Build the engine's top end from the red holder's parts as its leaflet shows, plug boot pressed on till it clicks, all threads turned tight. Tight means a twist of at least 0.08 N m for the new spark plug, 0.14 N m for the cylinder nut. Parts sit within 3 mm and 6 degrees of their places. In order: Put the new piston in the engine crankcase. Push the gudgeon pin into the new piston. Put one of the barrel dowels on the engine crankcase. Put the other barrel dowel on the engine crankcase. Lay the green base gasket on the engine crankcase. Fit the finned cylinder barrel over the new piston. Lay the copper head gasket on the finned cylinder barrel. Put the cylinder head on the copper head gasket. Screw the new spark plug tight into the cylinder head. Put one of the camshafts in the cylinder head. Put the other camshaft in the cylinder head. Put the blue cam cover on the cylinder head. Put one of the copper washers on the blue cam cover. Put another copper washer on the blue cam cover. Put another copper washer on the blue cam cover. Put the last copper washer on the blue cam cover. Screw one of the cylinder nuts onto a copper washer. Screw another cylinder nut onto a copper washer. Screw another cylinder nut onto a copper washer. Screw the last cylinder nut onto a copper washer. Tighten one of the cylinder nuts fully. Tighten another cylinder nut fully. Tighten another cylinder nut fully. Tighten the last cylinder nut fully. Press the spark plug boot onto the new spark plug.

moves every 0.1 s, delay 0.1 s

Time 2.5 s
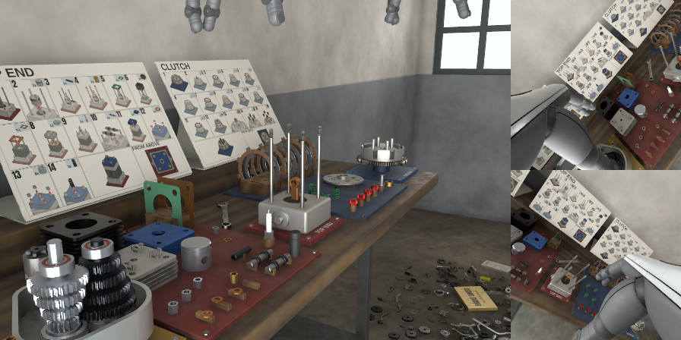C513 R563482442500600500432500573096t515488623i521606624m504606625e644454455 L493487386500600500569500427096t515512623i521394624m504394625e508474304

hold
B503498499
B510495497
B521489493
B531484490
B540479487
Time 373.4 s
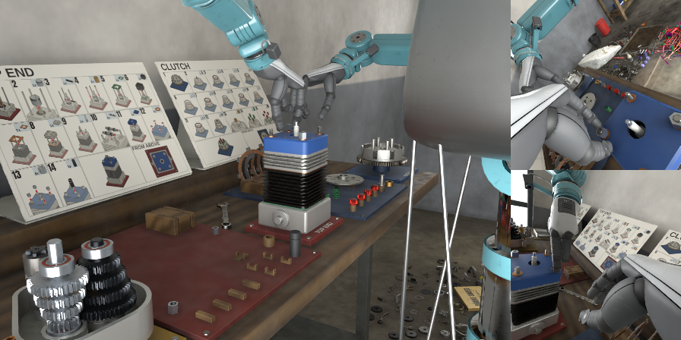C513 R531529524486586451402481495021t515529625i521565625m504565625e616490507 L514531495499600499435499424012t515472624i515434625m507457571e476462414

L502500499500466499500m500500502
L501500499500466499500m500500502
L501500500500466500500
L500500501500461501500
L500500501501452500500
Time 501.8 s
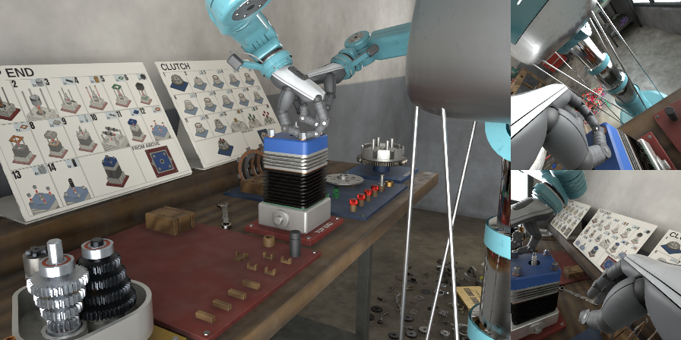C513 R531529524486586451402481495021t515529625i521565625m504565625e611476505 L520536471501600500411500546002t519465606i518442609m507455563e491472419

L499501499500513501500
hold
hold
L500500500500500500500
hold
hold
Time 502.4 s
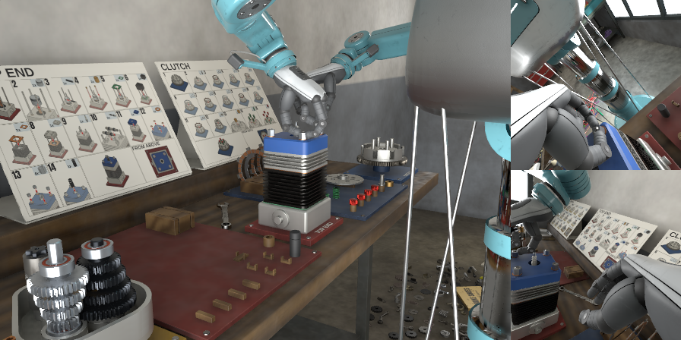C513 R531529524486586451402481495021t515529625i521565625m504565625e611476505 L520536471500600500417500556002t519465606i518442609m507455563e493472421

hold
Lt501477485i506524481
Lt500490495i502512494
Lt500501500i500500501
Li500499500
Lt500502500i500498500
Lt500502499i500497499
Lt500505500i500495499m500500501
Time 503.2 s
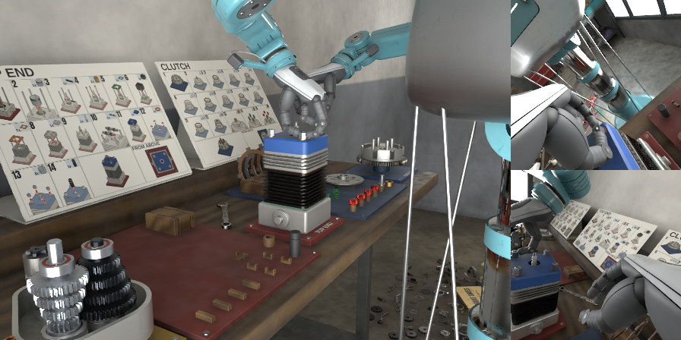C513 R531529524486586451402481495021t515529625i521565625m504565625e611476505 L520536471500600500417500556005t519467607i518440609m507455563e493472421

L500500500t499507501i499492499m500501505
Lt498504500i499495499m500500506
Lm500500506
Lm500500506
Lt500499500m500501505
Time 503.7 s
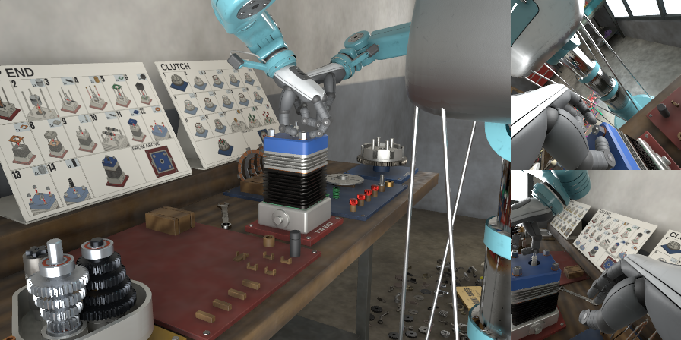C513 R531529524486586451402481495021t515529625i521565625m504565625e611476505 L520536471500600500417500556014t518473606i517434608m507456569e493472421

Lt500499500
Lm500500502
L500499500
L499492500500498500500
L499483500500494500500
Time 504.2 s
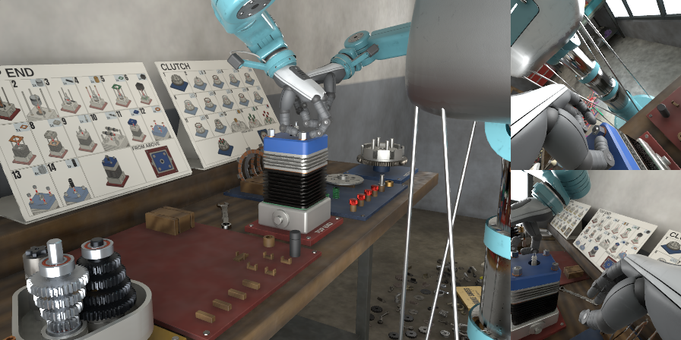C513 R531529524486586451402481495021t515529625i521565625m504565625e611476505 L520534471500600500417500555012t518472606i517434608m507456574e492472421

L499483502500484500500
L499488504500472500500
L498493506500466499500
L498496508500465499500
L498498508500465500500
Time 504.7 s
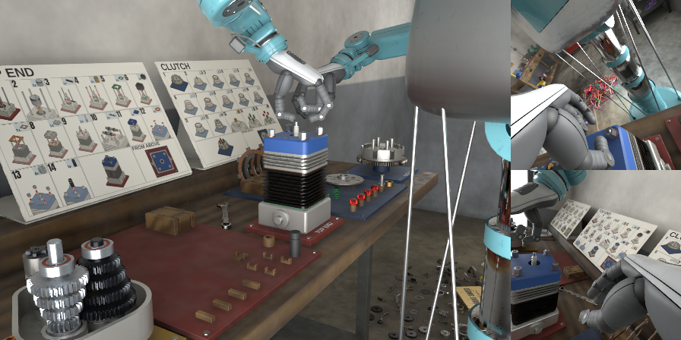C513 R531529524486586451402481495021t515529625i521565625m504565625e611476505 L519528474500600500400500509012t518472606i517434608m507456574e487472411

L499498507500464500500
L498499506500464500500e492501474
L498500506500465500500
L499500507501465499500
L499499508501464499500
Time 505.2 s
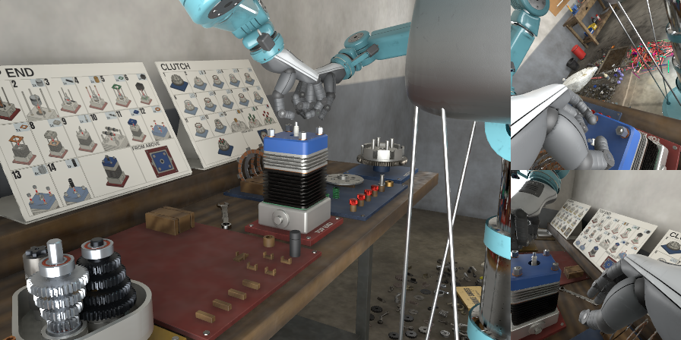C513 R531529524486586451402481495021t515529625i521565625m504565625e611476505 L518528478500600500416500446012t518472606i517434608m507456574e484474398

L498499508500464500500
L498500508500465500500
L499500508500465499500
L498500509500464499500
L498501509500464500500
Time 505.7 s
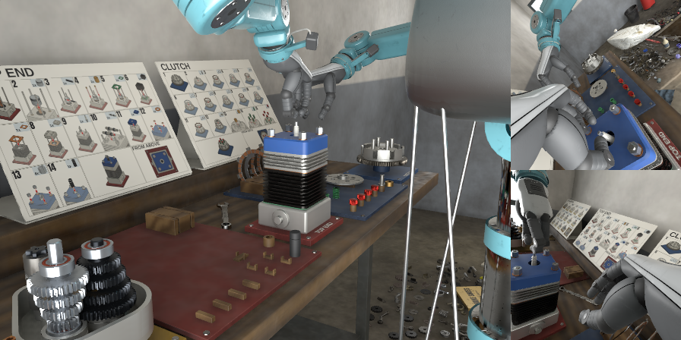C513 R531529524486586451402481495021t515529625i521565625m504565625e611476505 L517528482501600500467500406012t518472606i517434608m507456574e486478391

L498501510500464500500
L498500509500464500500
L498500509500464500500
L498501509500464501500
L498502508500464501500
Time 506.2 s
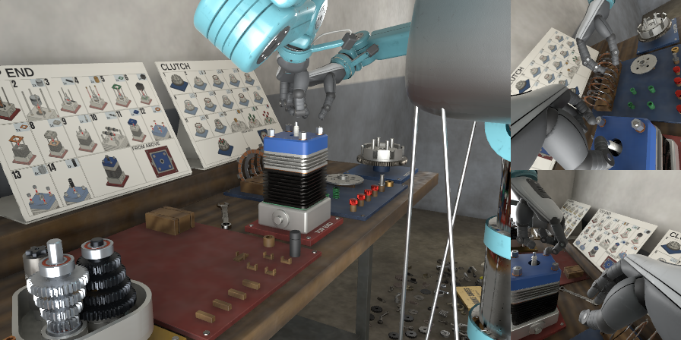C513 R531529524486586451402482495021t515529625i521565625m504565625e611476505 L516528487501600500533500406012t518472606i517434608m507456574e498489396

L498502507500464500500
L498502507499464500500
L499501506499464501500
L499502506500465501500e528506528
L499503507500465500500e527502530
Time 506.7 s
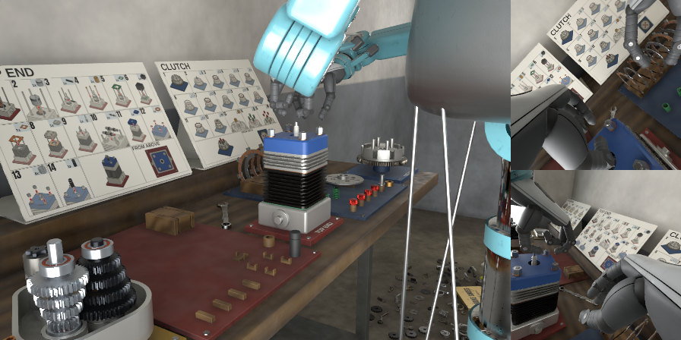C513 R531529524486586451402481495021t515529625i521565625m504565625e611476505 L515529491501600501584500446012t518472606i517434608m507456574e514496408

L498503509499465500500e529498532
L498505509499465500500e530495532
L499508507500465501500e524492531
L500512504500474501500e512491523
L500516502500485500500e502493512
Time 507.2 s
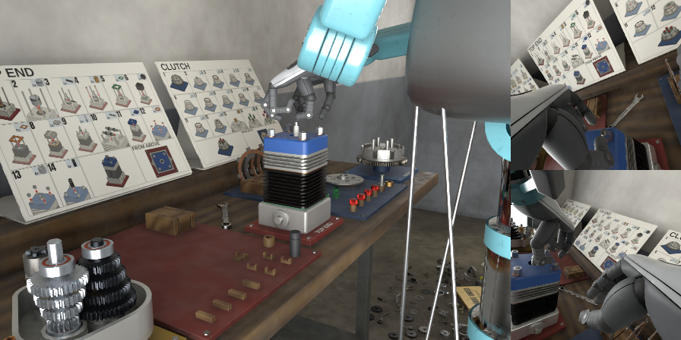C513 R531529524486586451402481495021t515529625i521565625m504565625e611476505 L515533494500600500600500505012t518472606i517434608m507456574e527493424

L499513500500494500500e499497505
hold
L501501500500500500500
hold
Lt500499500i500502500
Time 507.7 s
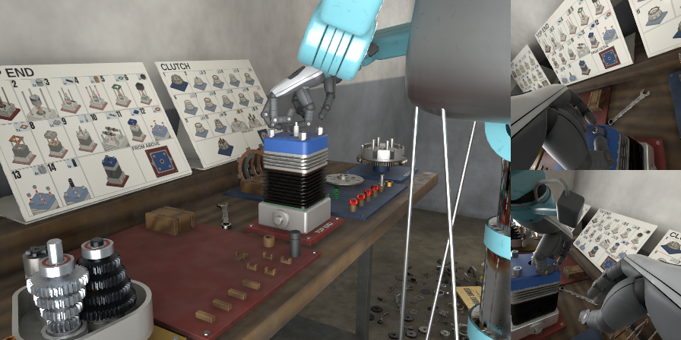C513 R531529524486586451402481495021t515529625i521565625m504565625e611476505 L515536494500600500599500511012t518472606i517434608m507456574e527493425

Lt500495500i501505500
L500500501
L500500501500501500500i501505500
Li500505500
Lt500499500i500505500
Lt500498500i500505500
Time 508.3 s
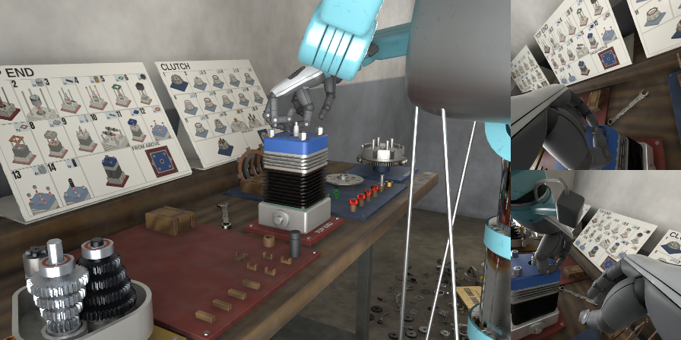C513 R531529524486586451402481495021t515529625i521565625m504565625e611476505 L515536495500600500600500510004t518467607i518440608m507456574e527492425

Li500499500
Lt501493496i502508495m500500499
L501500500500507500500t502483489i504517488m500500497
L500500500500517500500t504475482i506525480
L500500500500522500500m500500497
L500500500500522500500t503474482i506526480m500500497
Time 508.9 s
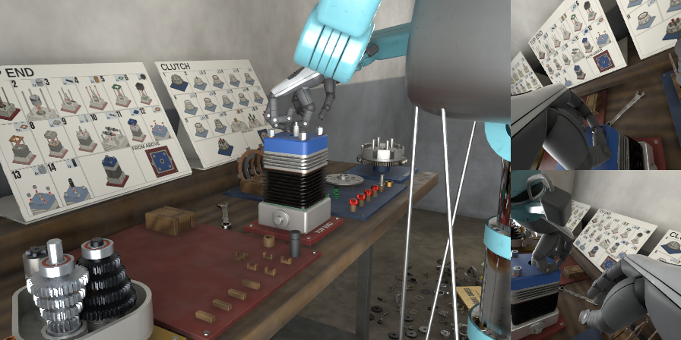C513 R531529524486586451402481495021t515529625i521565625m504565625e611476505 L515536495500600500600500494001t519465606i518442608m507456571e523494421

L500500500500522500500m500500497
L500500500500522500500m500500497
L500500500500515500500i507527478m500500497e485498490
L500501500500506500500
Lt503475481m500500497
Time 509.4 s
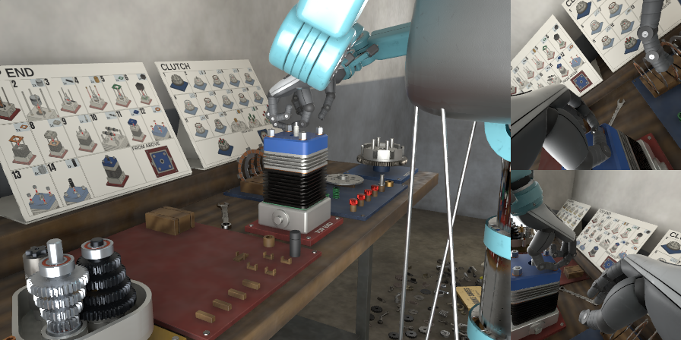C513 R531529524486586451402482495021t515529625i521565625m504565625e611476505 L515536495500600500592500461001t519465607i518442609m507456567e516494415

hold
hold
L500501500500507500500m500499498
L500501500500516500500
L500501501500521500500
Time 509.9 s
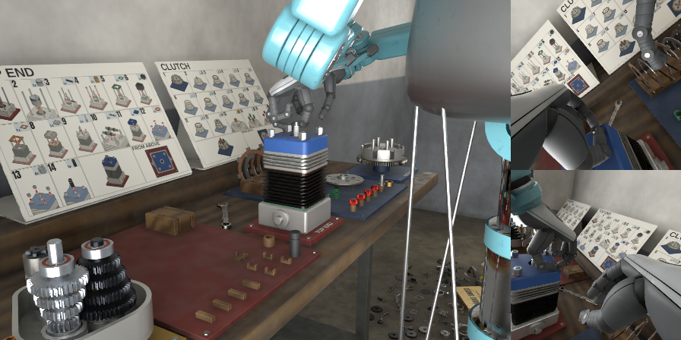C513 R531529524486586451402481495021t515529625i521565625m504565625e611476505 L515536495500600500587500451001t519465607i518442609m507455563e513494412

L500500501500522500500
L500500501500522500500
L500500501500522500500
L500500500500515500500
hold
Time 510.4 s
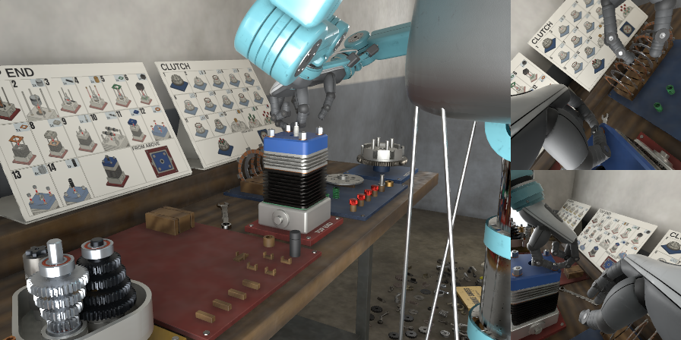C513 R531529524486586451402481495021t515529625i521565625m504565625e611476505 L514536495500600500563500423002t519465607i518442609m507455563e505491406

hold
L500500501500503500500
L500500501500506500500
L500500500500505500500
hold
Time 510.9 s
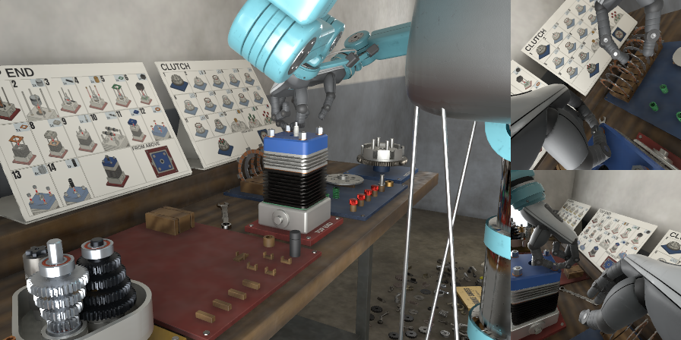C513 R531529524486586451402481495021t515529625i521565625m504565625e611476505 L514536495500600500559500419002t519465607i518442609m507455563e504491405

hold
L500500500500499500500t500486491i503515490
L500501500500497500500t500500499i500501500
L500501500500495500500t500501500i500499500
L501500500500492500500t500502500i499498500
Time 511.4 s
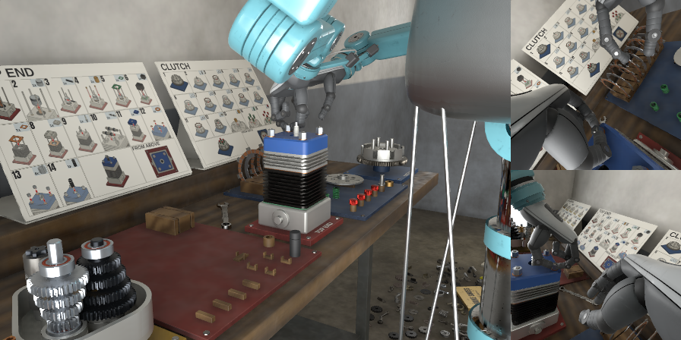C513 R531529524486586451402481495021t515529625i521565625m504565625e611476505 L514536495500600500562500421003t519466607i518441609m507455563e505491406

L500500500500486500500t500502500i499497500e508503508
L500501500500479500500t500503500i499497500
L500500500500469500500t499506500i499493499m500501504
L501500500500460500500m500502507
L501500500500455500500t499503500i500497499m500501509
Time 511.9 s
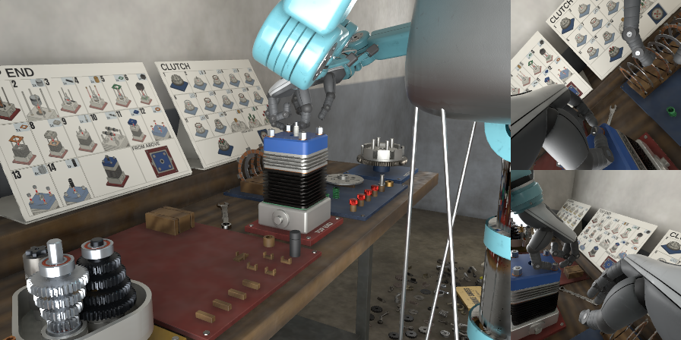C513 R531529524486586451402482495021t515529625i521565625m504565625e611476505 L514536495501600501591500459012t518472607i517434608m507456566e516494414

L501500500500454500500e534496533
L501500500499455500500m500499504e524487536
L501500500499459500500e514481535
L501499500500474501500m499500502
L500499499500490501500
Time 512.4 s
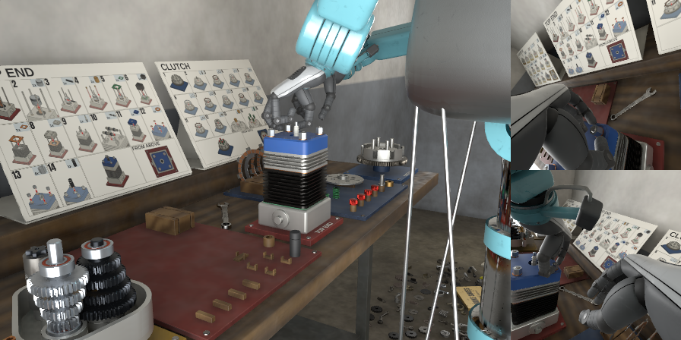C513 R531529524486586451402482495021t515529625i521565625m504565625e611476505 L515536495500600500595500530013t518473607i518434608m507456573e527489430

L500500499
hold
L500500501500502500500t500497500i500503500
L499500501500506500500t500495500i501505500e489499498
L499500499500509500500e483498495
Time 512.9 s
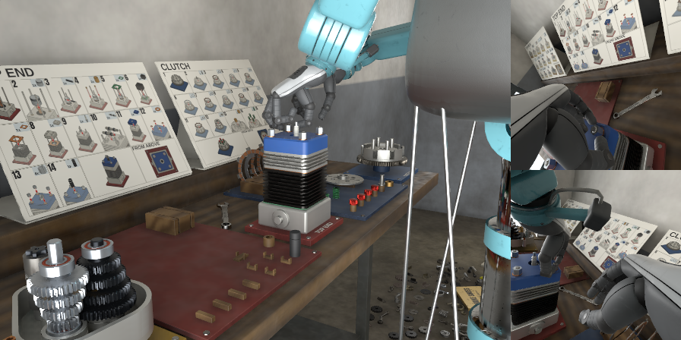C513 R531529524486586451402481495021t515529625i521565625m504565625e611476505 L515536495500600500596500528009t518471607i518436608m506457574e526489430

Li501505500
L500500500t500498500i500505500
Li500505500
Lt500498500i500505500
L500500500500501500500t500497499i500500499
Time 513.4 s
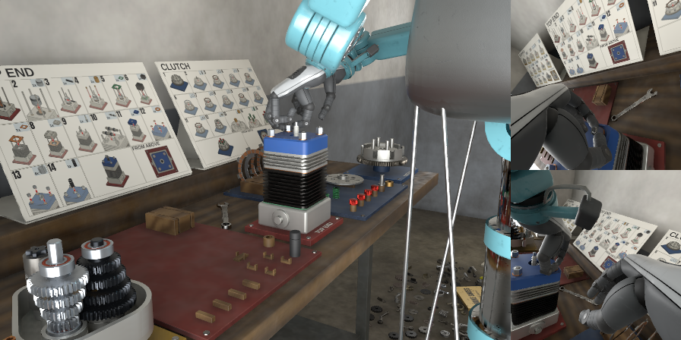C513 R531529524486586451402481495021t515529625i521565625m504565625e611476505 L515536495500600500597500523003t518467607i518442609m506457574e523488429

L500500500500503500500t500496497i501506496
L500501500500511500500t502485491i503515490m501500497
L500500500500518500500t503477484i505523483
L500500500500514500500t503474482i506525480m500500497
Li506526479m500500497
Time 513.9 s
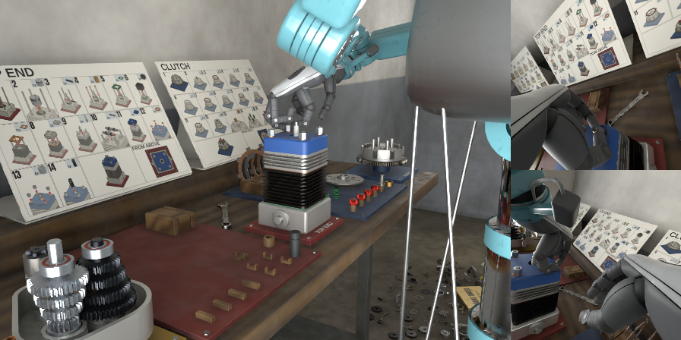C513 R531529524486586451402482495021t515529625i521565625m504565625e611476505 L515536494500600500600500505002t519466606i519442608m507457571e519490425

Lt503473481m500500497
Lm500500497
L500500500500502500500m500500497
L500500500500509500500
L500500500500516500500m500500497
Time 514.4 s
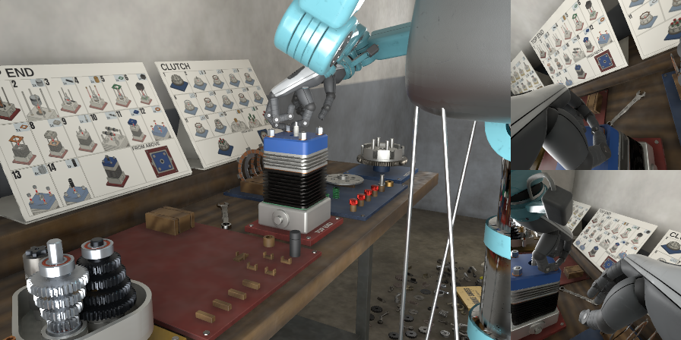C513 R531529524486586451402481495021t515529625i521565625m504565625e611476505 L515536494500600500600500499001t519465607i518442609m506456567e518490424

L500501500500520500500
L500501500500519500500m500500497e482499488
L500501500500512500500
hold
Li507527478m500499499
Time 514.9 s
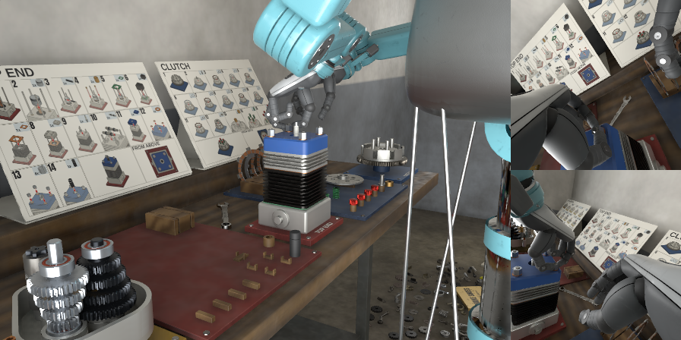C513 R531529524486586451402481495021t515529625i521565625m504565625e611476505 L514536494500600500597500475002t520465607i518442609m506456564e512490420

hold
L500501501500502499500
L500501501500508499500
L500501501500513500500
L500501501500510500500
hold
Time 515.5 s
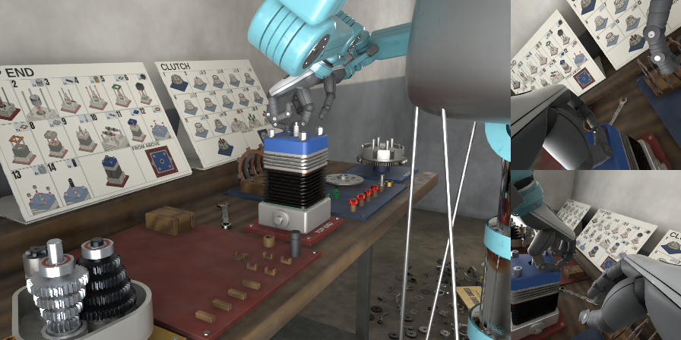C513 R531529524486586451402481495021t515529625i521565625m504565625e611476505 L514536494500600500593500463002t520466607i518442609m506456563e509489417

hold
L500500501500500500500
hold
hold
hold
L500500500t500474480i507527477m500499500
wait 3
Lt500474481i506526478
Lt499487492i503515491
Lt500501500i500501500
Li500499500
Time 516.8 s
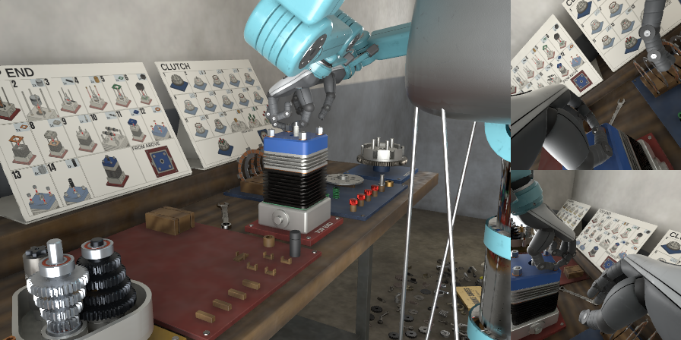C513 R531529524486586451402481495021t515529625i521565625m504565625e611476505 L514536494500600500593500463003t521466607i519442609m506455563e509489417

Lt499502500i499498500
Lt500502500i500497500
Lt500504500i500497499
Lt498507500i499493499m500501505
Lt497504500i499495499m500501506
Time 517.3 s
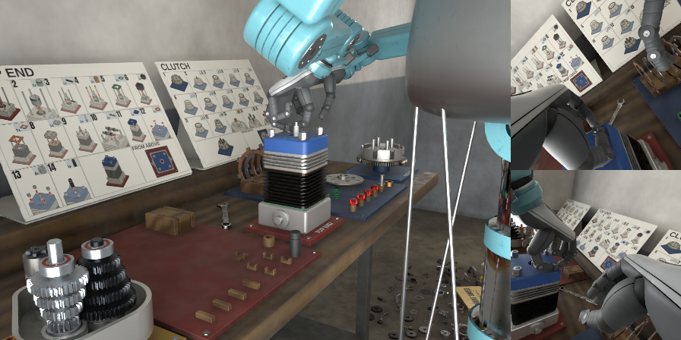C513 R531529524486586451402481495021t515529625i521565625m504565625e611476505 L514536494500600500593500462008t521469607i518438609m506455563e509489417

Lm500500506
Lm500500506
Lt499500499m500501505
Lm500501504
L500493500
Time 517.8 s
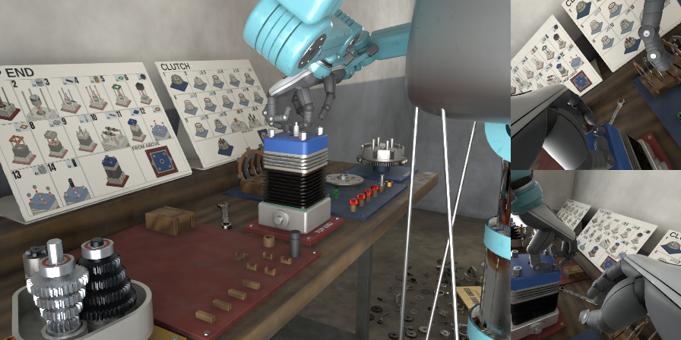C513 R531529524486586451402481495021t515529625i521565625m504565625e611476505 L514536494500600500593500462013t518472607i517434608m506456572e509489417

L500482500m500500501
L494479492500498500500
L485485477500495500500
L479496468500492500500
L478507468500492500500
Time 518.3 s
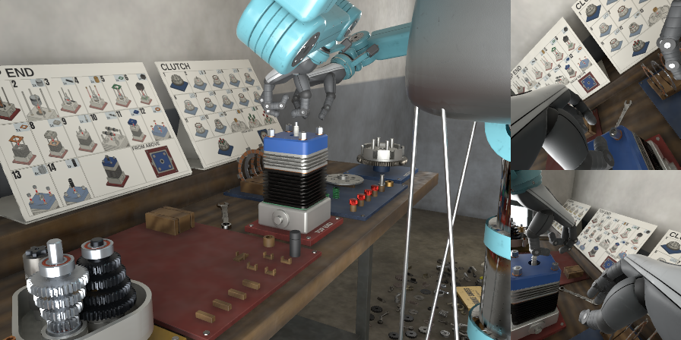C513 R531529524486586451402481495021t515529625i521565625m504565625e611476505 L510528488500600501594500467013t517472606i517434608m506457574e504489411

L485515477499494500500e492502479
L493521490
L498517498500499500500
L501508500
hold
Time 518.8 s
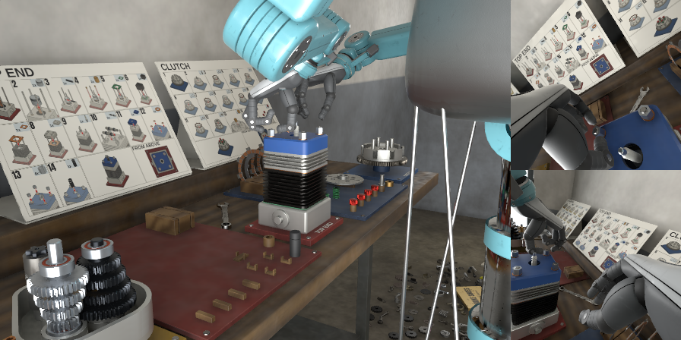C513 R531529524486586451402481495021t515529625i521565625m504565625e611476505 L505536480500600501597500474013t517472606i517434608m506457574e503491405

L500500500
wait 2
Lt500497500i500504499
L499500500500499500500t501495501i501505500
Li501505500
Lt500497500i501505500
Li501505500
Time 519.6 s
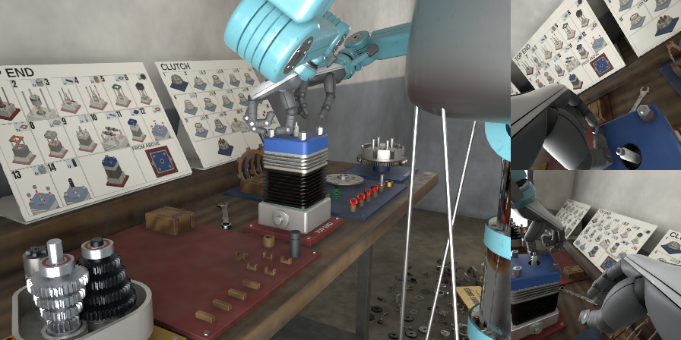C513 R531529524486586451402481495021t515529625i521565625m504565625e611476505 L505536480500600501597500475006t518468607i518438608m506457574e503491405

Lt499501500i500505500
Lt500504500i500505500
Lt501496497i501505497
L500500499500504500500t502484492i503514491m500500498
L501500499500509500500t503474485i505521483m500500497
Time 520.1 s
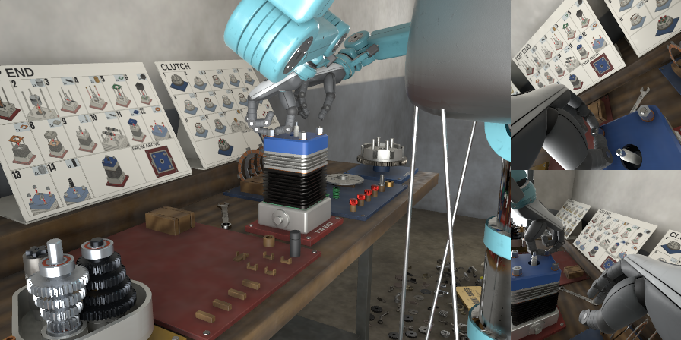C513 R531529524486586451402482495021t515529625i521565625m504565625e611476505 L504536480500600501597500474003t518468606i519443608m506456574e503491404

L501500500500515500500t503474483i505523480m500500497
L500500500500522500500t503473482i506526479m500500497
L500500500500531500500m500500497
L500501500500536501500t503473481i506526478m500500497e474482479
L500501500500525500500m500500497
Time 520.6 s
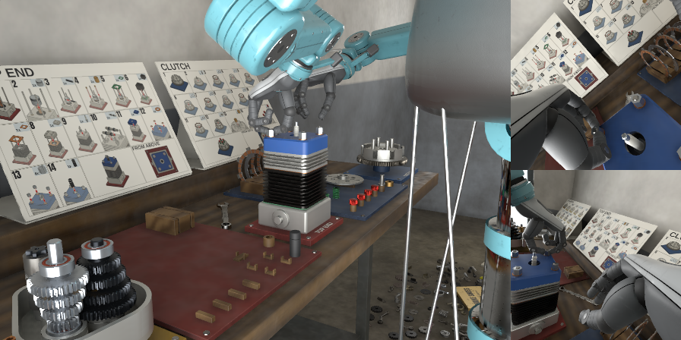C513 R531529524486586451402481495021t515529625i521565625m504565625e611476505 L505536480500600500578500438001t518466607i519442609m507456569e493485396

hold
Lm500500497
L500501500500500500500
L500501500500502500500m500500497
L500501500500509500500
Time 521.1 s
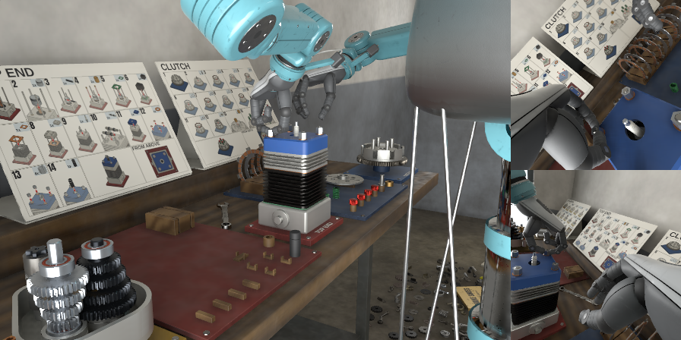C513 R531529524486586451402481495021t515529625i521565625m504565625e611476505 L505536480500600501568500426001t519465607i518442609m507456565e491483394

L500501500500517500500
L500501500500521500500i507527477m500499499
L500501500500522500500
L500501500500522500500
L499501500500520500500
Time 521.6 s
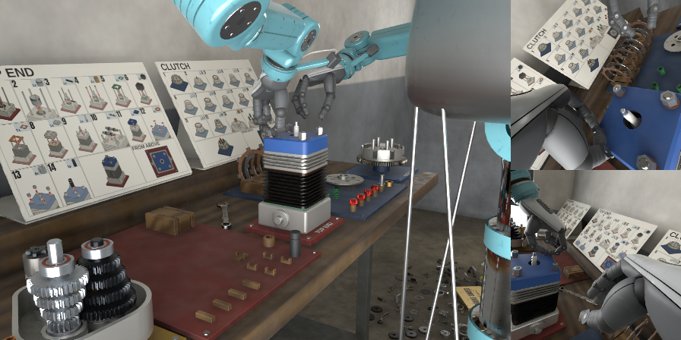C513 R531529524486586451402481495021t515529625i521565625m504565625e611476505 L505536480501600500540500408002t519465607i518442609m507455563e486478390

L499501500500513500500
hold
hold
L500501500500511501500
L500501500500522501500
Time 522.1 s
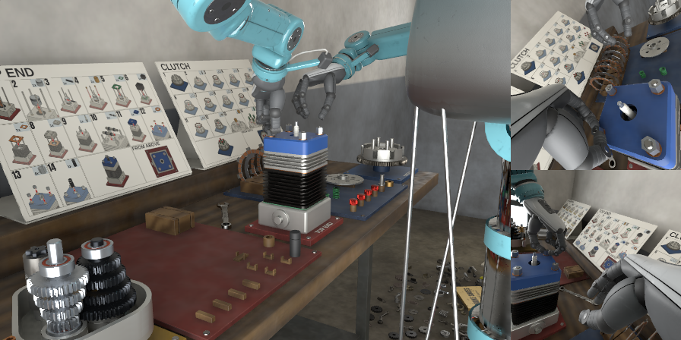C513 R531529524486586451402481495021t515529625i521565625m504565625e611476505 L505536481501600500523500403002t519465607i518442609m507455563e483475389

L500501500500526500500
L500501500500524500500
L500501500500516500500e492487505
hold
hold
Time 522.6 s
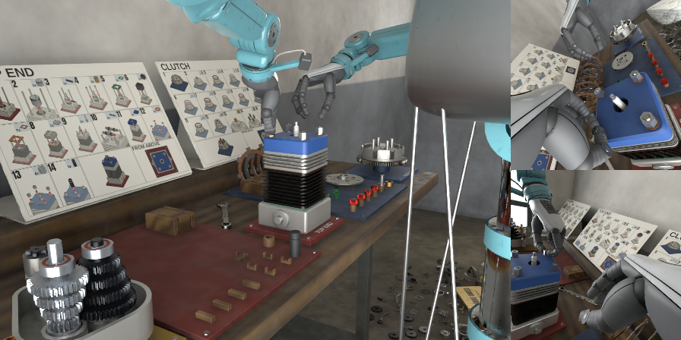C513 R531529524486586451402481495021t515529625i521565625m504565625e611476505 L504536481500600501487501401002t520466607i518442609m507455563e479468390

hold
L500501500500508500500
L500501500500514500500
L501501500500510500500
hold
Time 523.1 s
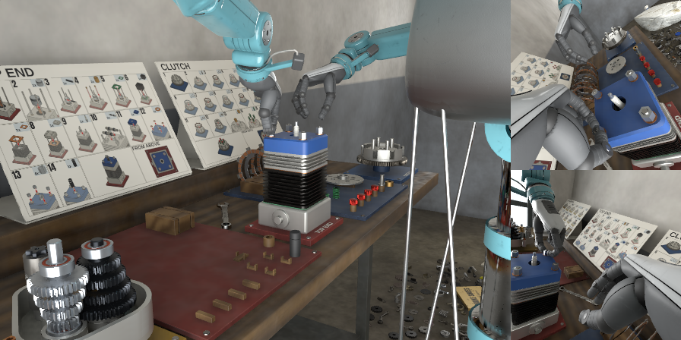C513 R531529524486586451402481495021t515529625i521565625m504565625e611476505 L504536481501600501475501403002t522466607i518442609m507455563e478465392

hold
Lt499479487i505522483
Lt499492496i502509495
Lt500501500i500499500
Lt500502500
L500501499500501500500t500502500i499498500
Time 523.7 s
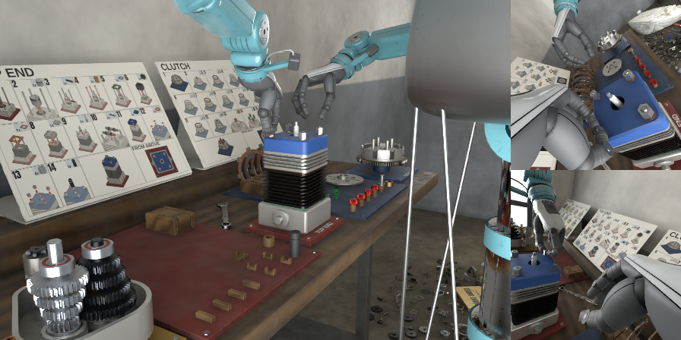C513 R531529524486586451402481495021t515529625i521565625m504565625e611476505 L505536481501600501474501403004t522467607i518441610m507455563e478465392

Lt500503500i499498500
Lt499505500i499493499m500500502
L500500500t498506501i499492498m500501506
Lt497503500
Lt497501500i500499499m500500506
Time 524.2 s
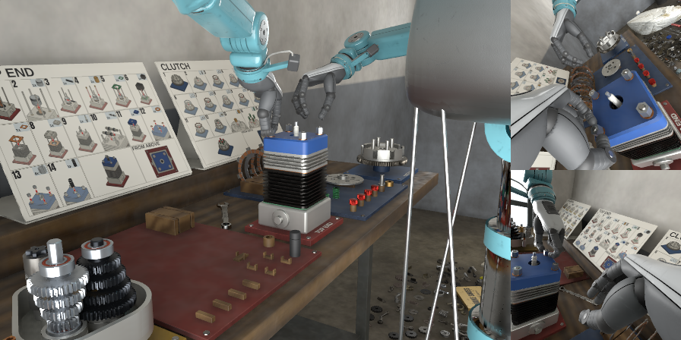C513 R531529524486586451402481495021t515529625i521565625m504565625e611476505 L504536481501600501473501404013t520473607i517433608m507456568e478465392

Lm500500506
hold
L500498500
L500489500500499500500m500500502
L501481500500495501500
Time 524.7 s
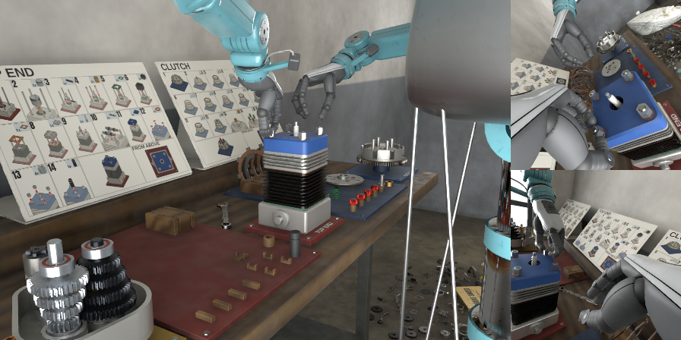C513 R531529524486586451402481495021t515529625i521565625m504565625e611476505 L505534481501600501474501404013t518473607i517434608m507456574e477465391

L509482501499485500500
L516487502499474500500
L517492504500469500500
L517496504501468500500
L518499504501467500500
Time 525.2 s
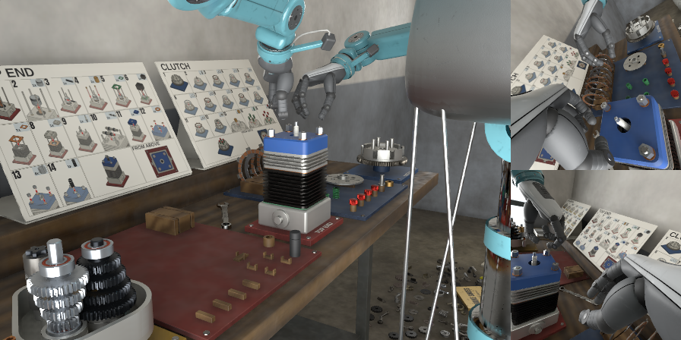C513 R531529524486586451402481495021t515529625i521565625m504565625e611476505 L512528482500600500518500402013t518472607i517434608m507456574e482473393

L520500504500467500500e523525522
L521500504500468500500
L521501504500468500500
L519503503499468500500
L518504502499468500500
